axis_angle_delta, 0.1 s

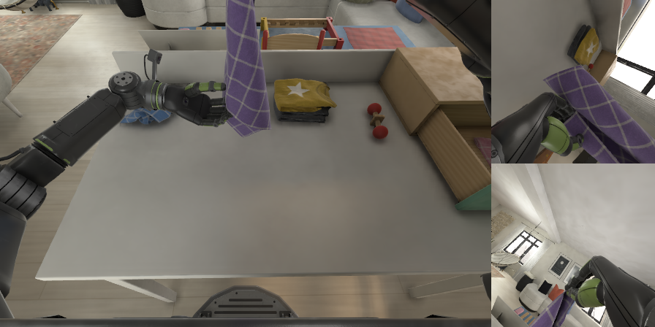R 511 -2 1333, 78 33 -53, 48 21 85, 0, tips 14 44 124, 22 49 125, 6 50 125, -13 47 122, -28 49 109. L 508 40 1064, -29 -84 46, -21 53 82, 25, tips 15 -24 124, 21 -66 125, 4 -63 126, -12 -67 122, -28 -69 109. Base. Head 0 54. Camera 97 1 1376, 59 0 -81, 0 -100 0

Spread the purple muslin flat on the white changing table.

right position: 0.0 0.0 0.0; thumb: 0.7 4.1 -2.7; index: -0.4 -2.6 -1.5; middle: -0.1 -1.3 -0.7; ring: 0.0 0.0 0.0; little: 0.0 0.0 0.0
left position: 0.0 0.0 0.0; gripper: 1.7; thumb: 0.0 -0.4 0.0; index: 0.0 0.5 0.0; middle: 0.0 0.6 0.0; ring: 0.0 0.5 0.0; little: 0.1 0.5 0.0
base: 0.0 0.0 0.0
